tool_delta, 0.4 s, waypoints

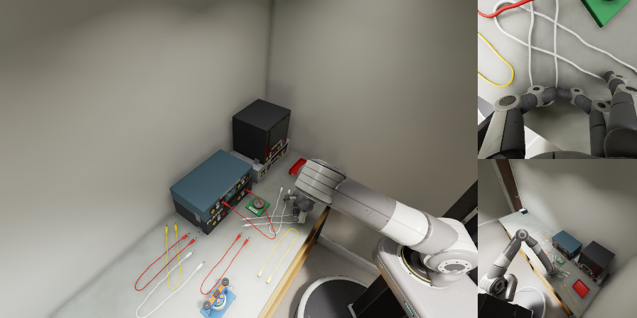R 275 1009 712, -21 98 6, -4 -7 100, 0, tips 0 -11 159, 30 94 176, 0 6 162, -30 110 168. Base. Camera 1017, 0 67 75, 100 1 0

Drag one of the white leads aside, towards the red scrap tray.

R471505470496506499500t500520485i500498501m500468473r500487507
